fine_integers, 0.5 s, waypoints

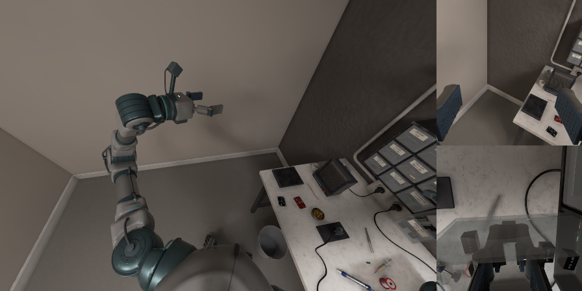R 507 -682 232, 19 3 -98, 51 -86 7, 15. L 438 194 644, 82 -51 -25, -51 -86 7, 96. Base. Camera 69 26 906, 60 24 -76, 36 -93 0
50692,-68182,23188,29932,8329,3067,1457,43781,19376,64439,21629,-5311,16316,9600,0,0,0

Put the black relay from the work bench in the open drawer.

50727,-68218,23176,29943,8334,3046,2954,43843,19294,64435,21623,-5309,16321,9600,8,-19,2
